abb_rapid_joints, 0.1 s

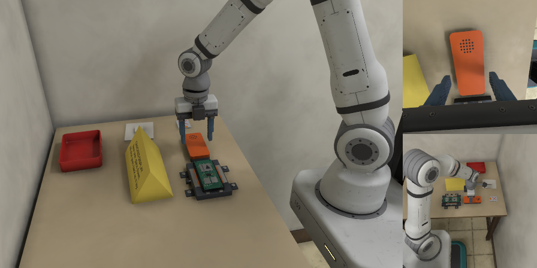R joints 40 17 122 0 41 51, 384 -273 51, 0 0 -100, -100 1 0, 66. Torso joints 388. Base. Camera 556 569 558, -19 -85 -50, -98 22 -1
MoveAbsJ [40.2,17.1,122.2,0.0,40.8,50.6], vmax, fine, tool0;
g_MoveTo 66.4;
Set_torso [388.5];
Set_base [0.0,0.0,0.0];

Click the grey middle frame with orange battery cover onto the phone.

MoveAbsJ [41.8,19.0,121.0,0.0,40.0,48.5], vmax, fine, tool0;
Set_base [0.1,0.0,0.0];
